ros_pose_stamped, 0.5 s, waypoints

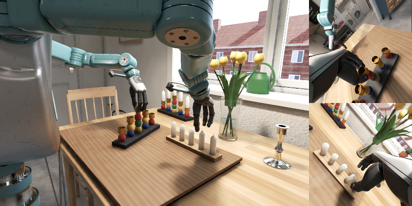R 580 -269 131, 0 0 -100, 98 17 0, 52, tips 15 13 124, 24 80 125, 6 80 125. L 486 10 155, 0 1 -100, 2 100 1, 22, tips 16 -28 124, 24 -65 126, 6 -65 125. Base. Camera 19 -706 374, 60 77 -23, 79 -62 0
right_pose: {position: {x: 0.5800, y: -0.2686, z: 0.1306}, orientation: {x: -0.642, y: -0.766, z: -0.001, w: 0.002}}
right_gripper: {position: 0.0522}
right_thumb: {thumb_x: 0.0145, thumb_y: 0.0130, thumb_z: 0.1245}
right_index: {index_x: 0.0240, index_y: 0.0799, index_z: 0.1255}
right_middle: {middle_x: 0.0061, middle_y: 0.0805, middle_z: 0.1251}
left_pose: {position: {x: 0.4864, y: 0.0100, z: 0.1553}, orientation: {x: 0.008, y: 1.000, z: 0.003, w: 0.000}}
left_gripper: {position: 0.0222}
left_thumb: {thumb_x: 0.0160, thumb_y: -0.0276, thumb_z: 0.1241}
left_index: {index_x: 0.0240, index_y: -0.0647, index_z: 0.1257}
left_middle: {middle_x: 0.0061, middle_y: -0.0648, middle_z: 0.1250}
base: {forward: 0.0000, left: 0.0000, turn_left: 0.000}

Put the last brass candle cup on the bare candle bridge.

right_pose: {position: {x: 0.5802, y: -0.2689, z: 0.1301}, orientation: {x: -0.643, y: -0.766, z: -0.001, w: 0.001}}
right_gripper: {position: 0.0521}
right_thumb: {thumb_x: 0.0146, thumb_y: 0.0131, thumb_z: 0.1245}
right_index: {index_x: 0.0240, index_y: 0.0799, index_z: 0.1254}
right_middle: {middle_x: 0.0061, middle_y: 0.0810, middle_z: 0.1253}
left_pose: {position: {x: 0.4855, y: 0.0096, z: 0.1549}, orientation: {x: 0.493, y: 0.870, z: 0.001, w: -0.001}}
left_gripper: {position: 0.0071}
left_thumb: {thumb_x: 0.0157, thumb_y: -0.0365, thumb_z: 0.1222}
left_index: {index_x: 0.0228, index_y: -0.0591, index_z: 0.1244}
left_middle: {middle_x: 0.0061, middle_y: -0.0616, middle_z: 0.1240}
base: {forward: -0.0004, left: 0.0003, turn_left: 0.000}
